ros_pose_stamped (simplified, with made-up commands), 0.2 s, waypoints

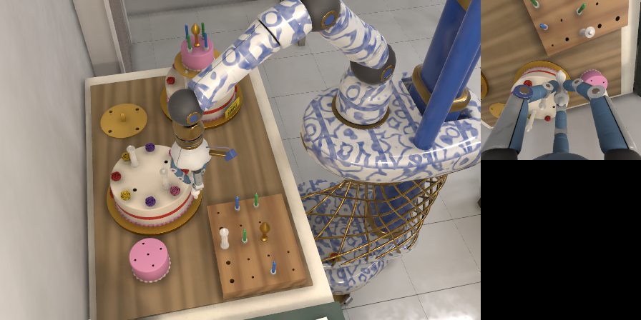R 550 184 226, 1 0 -100, 77 64 0, 10, tips 0 -12 146, 11 6 146, -12 7 146. Base. Camera 580 899 1217, -12 -60 -79, -98 19 0
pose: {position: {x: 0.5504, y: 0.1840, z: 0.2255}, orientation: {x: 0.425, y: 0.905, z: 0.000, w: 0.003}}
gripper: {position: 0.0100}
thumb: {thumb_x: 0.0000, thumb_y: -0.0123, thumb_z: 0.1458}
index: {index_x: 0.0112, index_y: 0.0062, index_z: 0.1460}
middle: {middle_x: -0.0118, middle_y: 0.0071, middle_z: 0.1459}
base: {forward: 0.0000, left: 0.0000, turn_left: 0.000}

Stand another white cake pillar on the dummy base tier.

pose: {position: {x: 0.5719, y: 0.1279, z: 0.2233}, orientation: {x: 0.357, y: 0.934, z: 0.001, w: 0.003}}
gripper: {position: 0.0000}
thumb: {thumb_x: 0.0000, thumb_y: 0.0024, thumb_z: 0.1376}
index: {index_x: -0.0077, index_y: -0.0040, index_z: 0.1340}
middle: {middle_x: 0.0073, middle_y: -0.0036, middle_z: 0.1336}
